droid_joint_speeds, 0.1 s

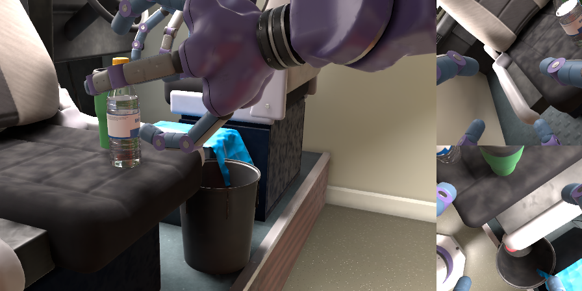R joints 36 -14 69 36 -114 130, 726 -73 589, 21 20 -96, 10 -98 -18, 175, tips 0 -98 180, 96 0 180, 0 97 180, -97 0 179. L joints -26 49 112 20 -8 118, 587 388 630, 93 -23 -29, -25 -97 -2, 109, tips 0 65 179, 65 0 179, 0 -64 179, -65 0 179. Camera 340 872 713, 27 -91 -30, -96 -29 1

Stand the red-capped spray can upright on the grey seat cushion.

[-0.53, 0.22, 0.64, 0.29, -0.20, 0.38, 0.00, 0.000, 0.000, 0.000, 0.021, 0.000, -0.008, 0.000, 0.023, -0.008, -0.028, 0.000, -0.008, 0.01, -0.01, 0.00, 0.04, -0.01, -0.04, 0.44, 0.000, 0.000, 0.000, 0.000, 0.000, 0.000, 0.000, 0.000, 0.000, 0.000, 0.000, 0.000]
